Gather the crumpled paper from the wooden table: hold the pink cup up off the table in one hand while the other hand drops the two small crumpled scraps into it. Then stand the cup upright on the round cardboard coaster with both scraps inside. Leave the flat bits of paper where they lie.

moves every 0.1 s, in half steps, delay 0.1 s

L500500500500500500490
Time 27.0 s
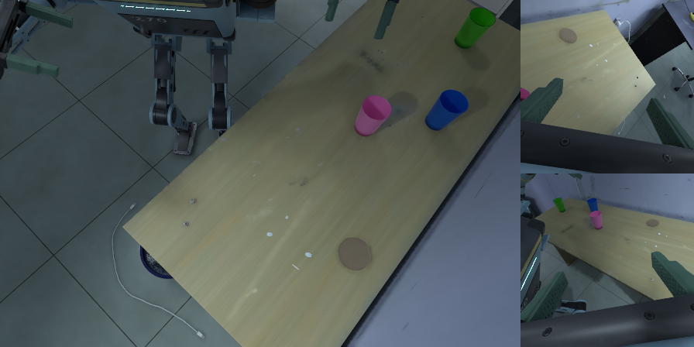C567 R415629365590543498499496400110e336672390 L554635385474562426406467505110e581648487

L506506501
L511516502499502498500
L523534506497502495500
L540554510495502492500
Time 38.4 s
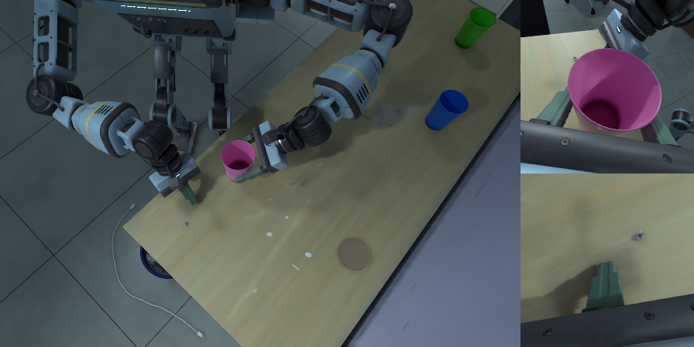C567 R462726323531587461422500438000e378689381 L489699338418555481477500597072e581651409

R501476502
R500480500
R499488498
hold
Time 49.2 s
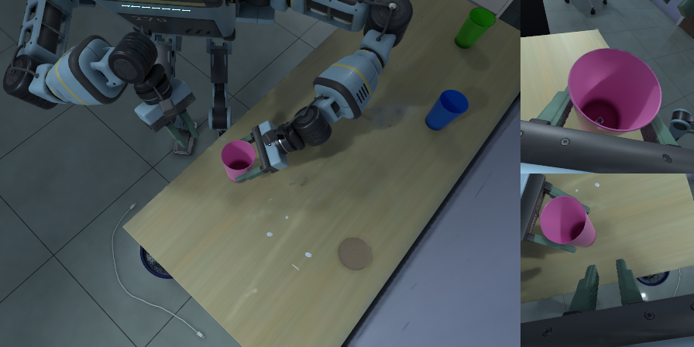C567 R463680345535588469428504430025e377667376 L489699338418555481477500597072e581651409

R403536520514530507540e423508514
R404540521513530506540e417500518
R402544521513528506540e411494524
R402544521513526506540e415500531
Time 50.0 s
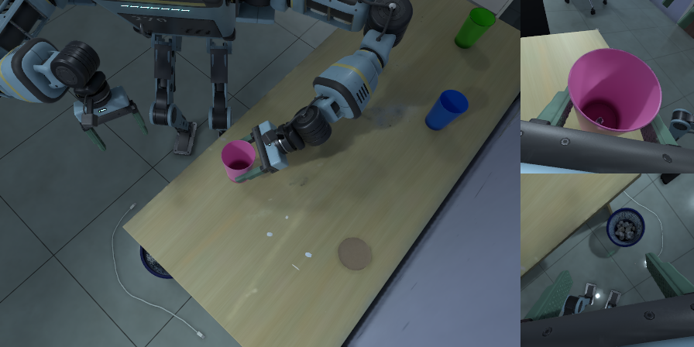C567 R422696354517595474408506462097e341672387 L489699338418555481477500597072e581651409

R404544521510524505500
R404544521510524505500
R404544521512524507500
R404544521513524506500
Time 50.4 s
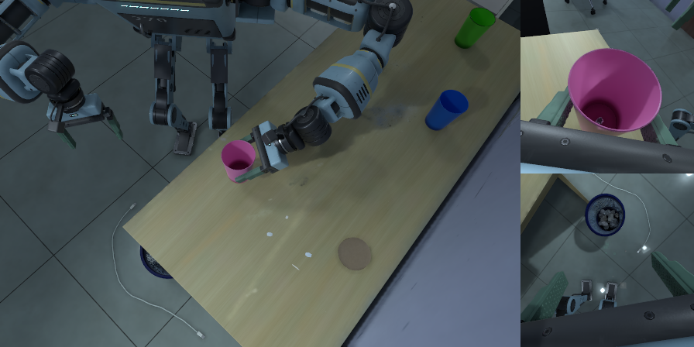C567 R398707359509597479402505483110e326676399 L489699338418555481477500597072e581651409

R407542522510524505500
R413538520508522505500e450492563
R425534517508518505500
R447524510507514503500
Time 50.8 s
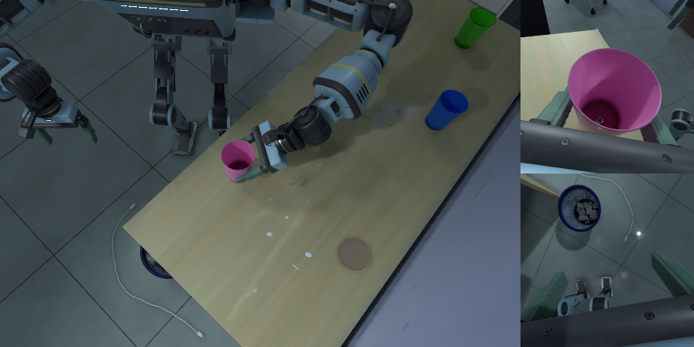C567 R378716364502599486400502501110e314677413 L489699338418555481477500597072e581651409

R467516507504508502500
R485506503501504502500
R496502500
hold
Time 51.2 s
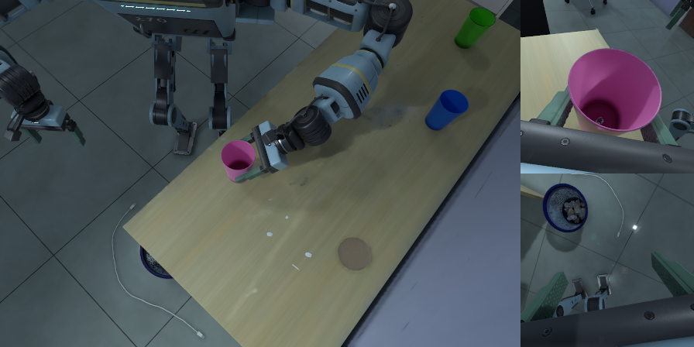C567 R370720366499599489400500508110e310676419 L489699338418555481477500597072e581651409

hold
hold
L506498498500498500500
L515494497500494500500
L526488495500492500500
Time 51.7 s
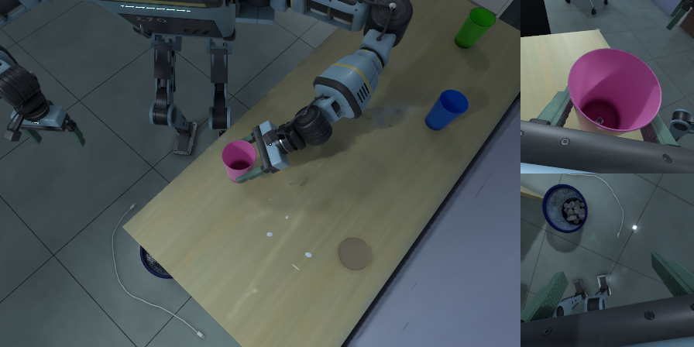C567 R370720366499599489400500508110e310676419 L490699338419555480476500597072e581651409

Re502500499 L538484492500488500500e515512531
L548480490500484500500e516518540
L558480494500482500500e517518544
L565478494500482500500e518514550
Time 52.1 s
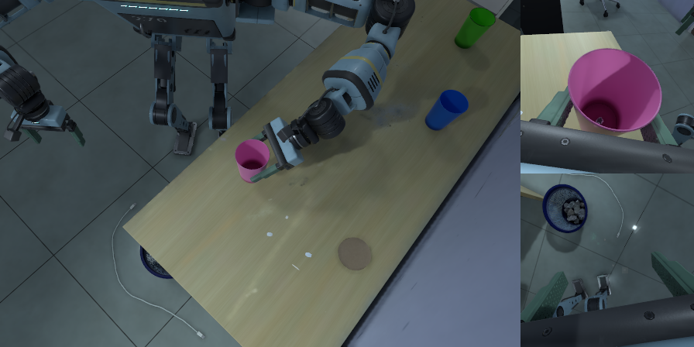C567 R370720366499599489400500508110e311676419 L498696336421555473468500595072e584653415

L569478496500482500500e516512551
L574474497500480500500e514512555
L580474503500480500500
L584472508500480500500
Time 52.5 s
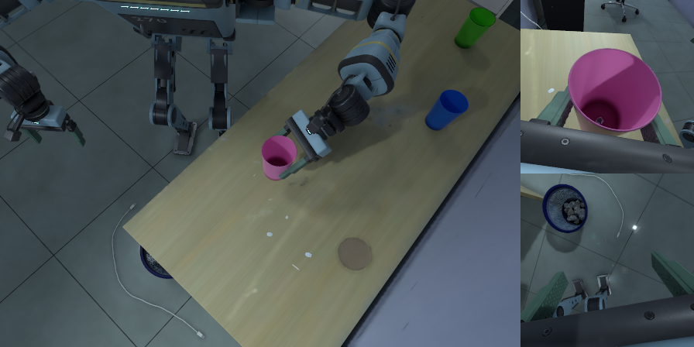C567 R370720366499599489400500508110e311676419 L515690335426555460453500588072e588656427

Re500502500 L586468511500478500500e510498560
L591466515500478500500e508490564
Re500498500 L601460520501476497500e505478571
L601452528499476498500e502472573
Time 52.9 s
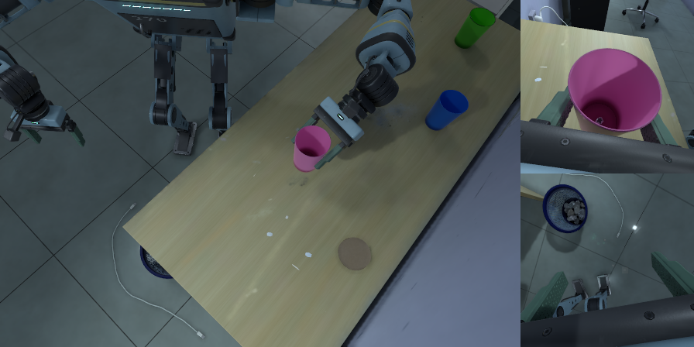C567 R370720366499599489400500508110e311676419 L532684337432555451441499581072e590656440

L598448534500476500500e497464573
L601436542500476500500e492454576
L597430547500476500500e485442576
L586424549500478500500e479436571
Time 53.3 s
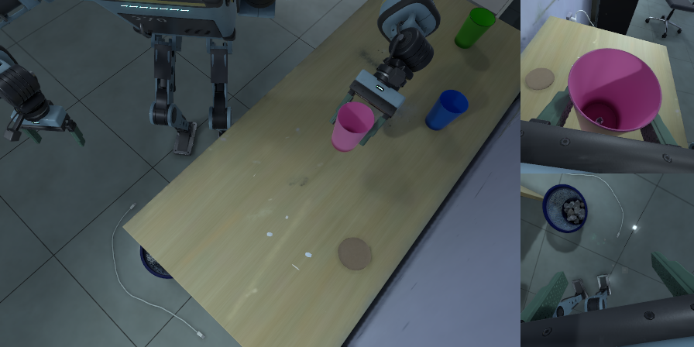C567 R370720366499599489400500508110e311676419 L557671346444555438425499566072e590648457

L570420550500480500500e475438561
L558416549500482500500e471440554
L543418544500486500500e470442546
L530420540499488498500e470448538
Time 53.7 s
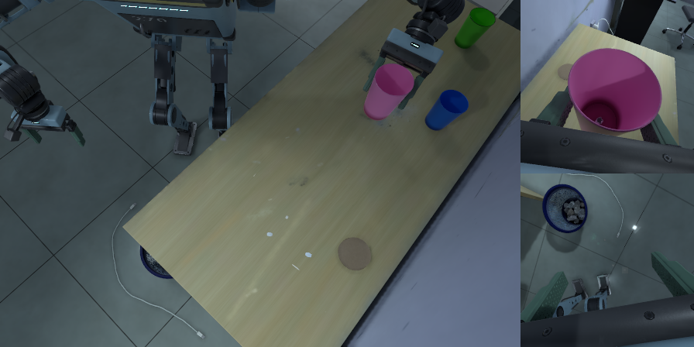C567 R370720366499599489400500508110e311676419 L572653357454555430416499554072e585634471

L517426534500490500500e470454531
L507434529502492499500e473460525
R500498500 L501444521500494500500e478468517
L498458516500496500500
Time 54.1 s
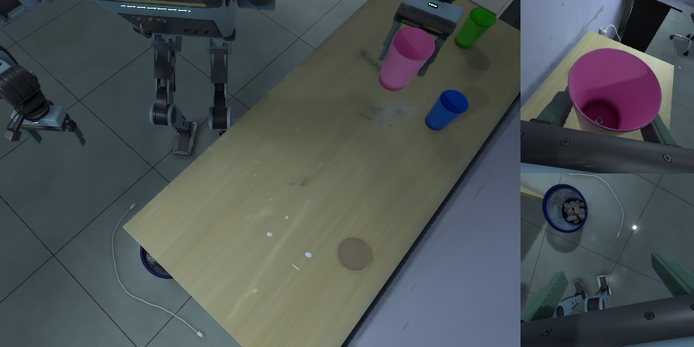C567 R370720366499599489400500508110e311676419 L576637364460555427412500548072e578624478

L497474509
L499488503500498500500
L500498500
L500500500
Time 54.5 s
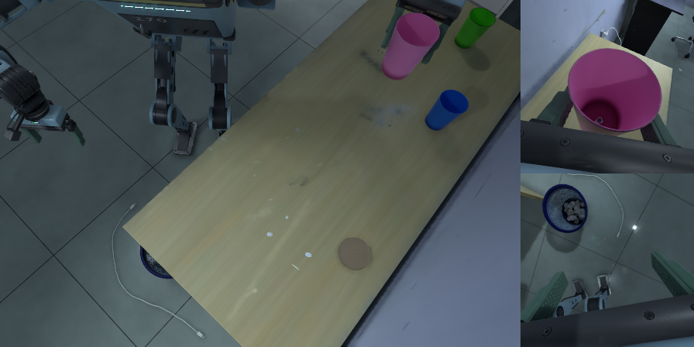C567 R370720366499599489400500508110e311676419 L575632366461555426411500546072e576620480

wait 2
R500504500 L500504500
R500514500e503518501 L500512500e502516499
R500524500502500499500e502538499 L499524498e503530498
R501534502e503552498 L501534497e502540496
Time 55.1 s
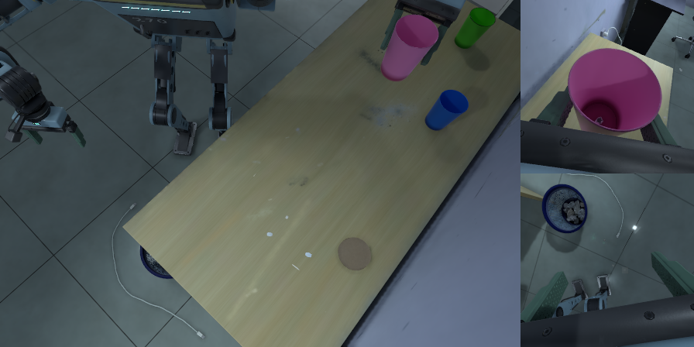C567 R370721366499599489400500508110e311678419 L575633366461555426411500546072e576622480

R500542500e503556498 L501542497e501546497
R500552500e502560499 L500552500e502550499
R500552500e502560499 L500554500e500548500
R500546500e501554497 L500544500e499544498
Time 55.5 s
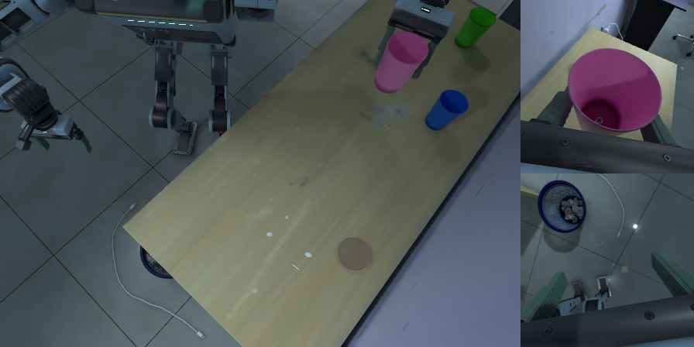C567 R370731366499599490400500508110e311690419 L575643366461555426411499546072e576632479

R500542500e500550496 L500540500e498544497
R499540498e501550494 L500542500502500499500e497544495
R500546500e501554494 L499546498e498546497
R500544500e501552494 L499542498e498546497
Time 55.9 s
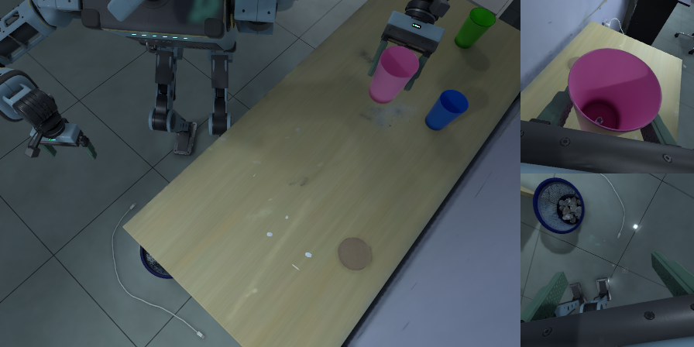C567 R370742366499599490400500508110e311702419 L575654366461556426411500546072e576642479

R500542500e500550493 L500540500e496544498
R500542500e500552493 L500542500e495546496
R500542500e500552493 L500540500e495548496
R500540500e499552491 L500540500e495548496
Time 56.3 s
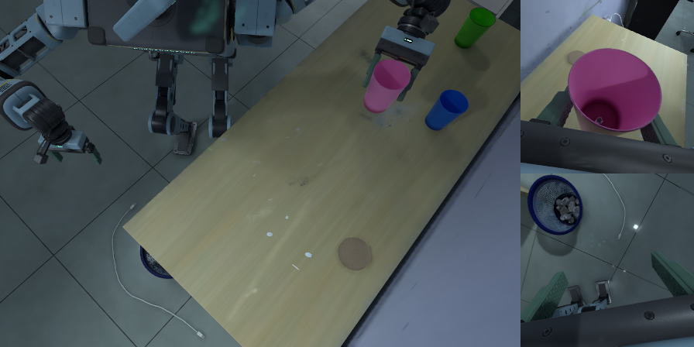C567 R370751366499599490400500508110e311714417 L575664365461556426411500546072e575652478

R500540500e499552491 L500542500e495550496
R500540500e499554491 L500542500e495550496
R500544500e500556493 L501542502e495552496
R500544500e500556493 L501542502e493552497
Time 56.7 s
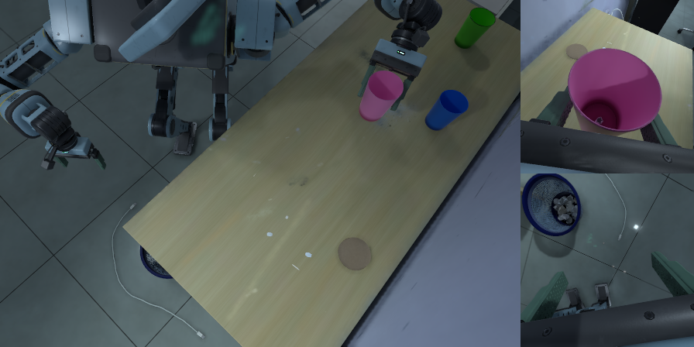C567 R370759366499599490400500508110e311725416 L575672365461556426411500546072e574663477

R500536500e501554490 L499538503e493550497
R500528500e501550487 L499530503498500501500e495548496
R500520500e500540488 L499518503e495538496
Re501522494 L499508503e499520498
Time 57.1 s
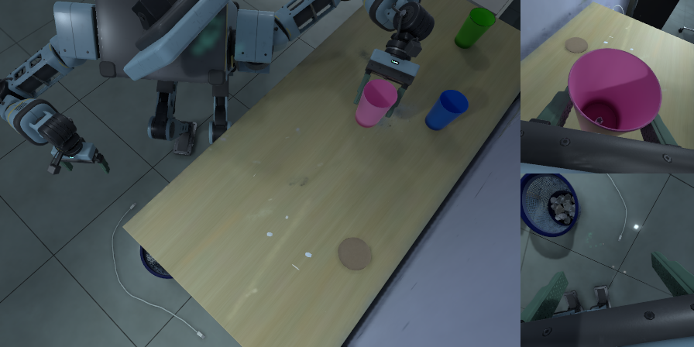C567 R370768366499599490400500508110e311737414 L575681366461555426411500546072e572674477

hold
hold
hold
hold
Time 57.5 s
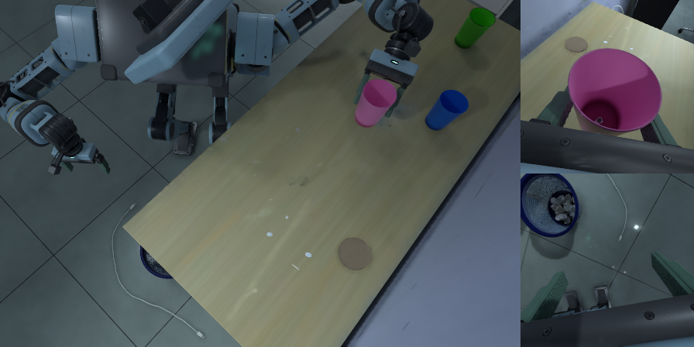C567 R370768366499599490400500508110e311740413 L575681366461555426411500546072e572677476

hold
R500508500e503516498 L502508499e502512496
R500524500e505540497 L501524497e503532493
R500538500e506556494 L500536496e502548492
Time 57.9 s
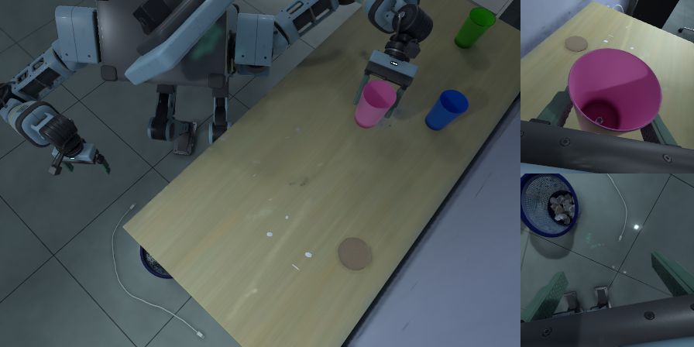C567 R370770366500599490400500508110e311741413 L576682366461555426411500546072e572677476

R500538500e505556492 L499536498e500550493
R500526500e503542493 L499526503e500540496
R500510500498500501500e503522498 L502510506e500520500
R500500500
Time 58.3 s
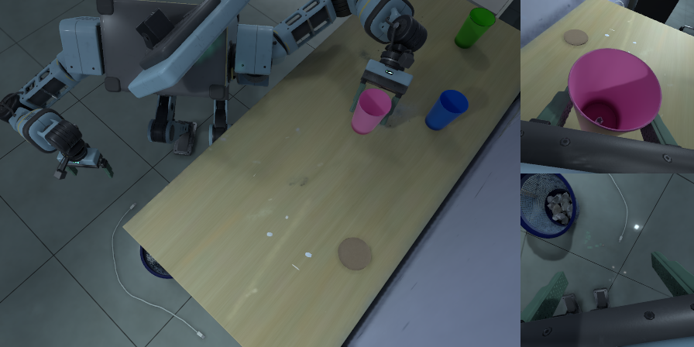C567 R370777366499599490400500508110e312752412 L575689366461555426411499546072e572687475

hold
L499502498
hold
R500504500500500500497
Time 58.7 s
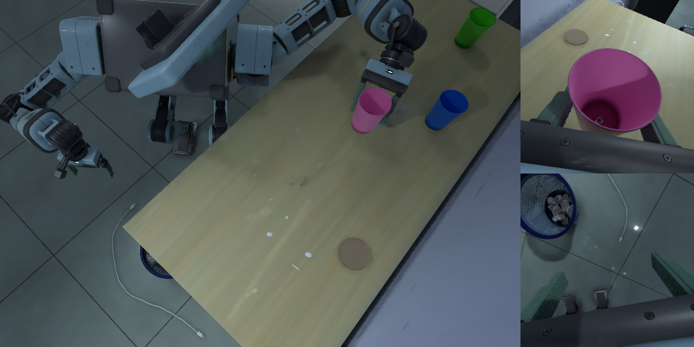C567 R370776366499599489400500508110e312753412 L576689366461555426411500546072e572688475

R501514502500498500496e493492507
R503528505500494500500e484482513
R507552507499490498497e480478520
R511576510497488499500e487494528
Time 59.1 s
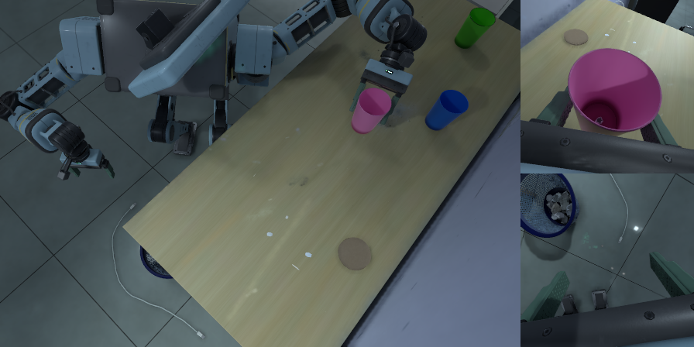C567 R370779366499599489400500506106e311751413 L575689366461555426411500546072e572688475

R513592513497484499497
R517602515496482498500
R516604514496482498497
R517604515496482498500
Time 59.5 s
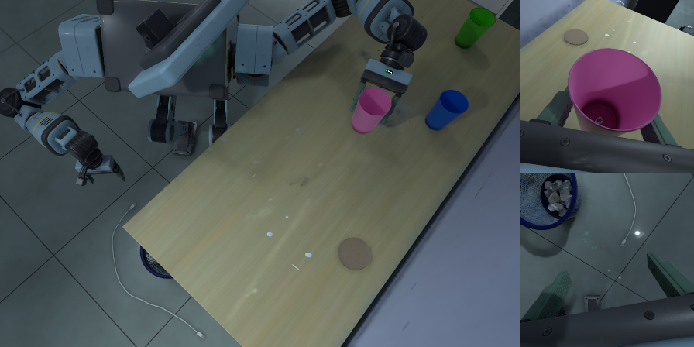C567 R373799369501599487400501495100e310753420 L575689366461555426411500546072e572688475

R517606515494482499497
R516606514494482499500
R516604514497480499497e515530516
R516602514497480499500e518530512
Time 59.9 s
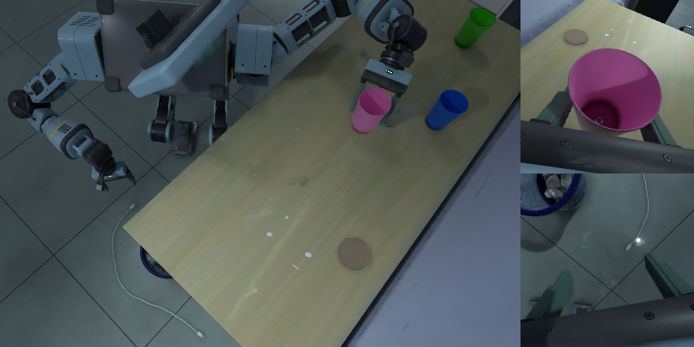C567 R377825373505599485402501479091e312761426 L575689366461555426411500546072e572688475

R516604514494482499497e520532513
R517606515494482499500
R516604514496482498497
R516604514496482498500
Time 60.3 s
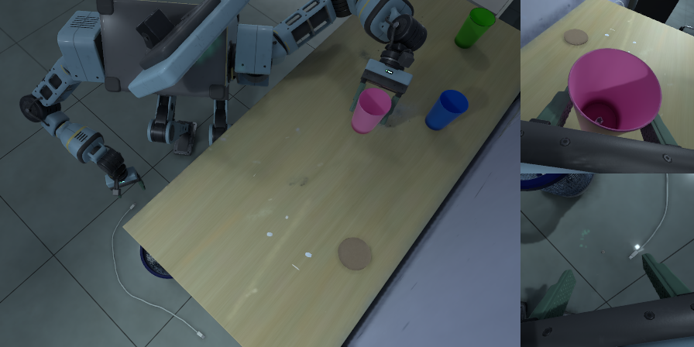C567 R381848376508598483407501464085e317768428 L575689366461555426411500546072e572688475

R515604516497482499497
R517604515496482500500
R516604514494482499497
R516602514496482498500
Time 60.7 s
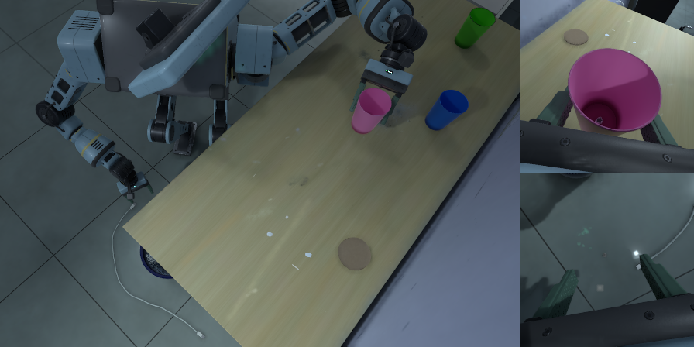C567 R384869379510598482412501453082e325777430 L575689366461555426411500546072e572688475

R513590513496482498497
R512580511494482499500
R507572507497488499497
R505564504
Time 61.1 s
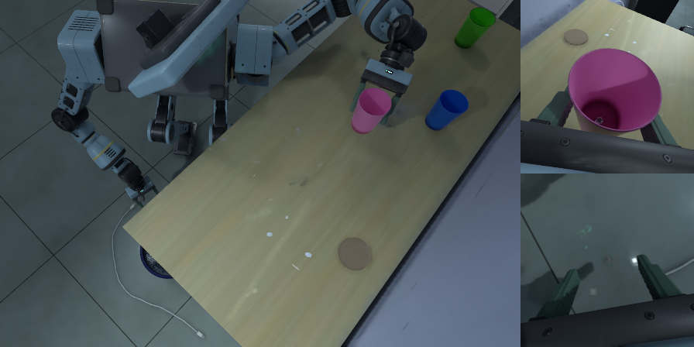C567 R387889382515597481419501441076e335785430 L575689366461555426411500546072e572688475

R504562502500500500497
R504560502
R500548500498500501497
R499532498
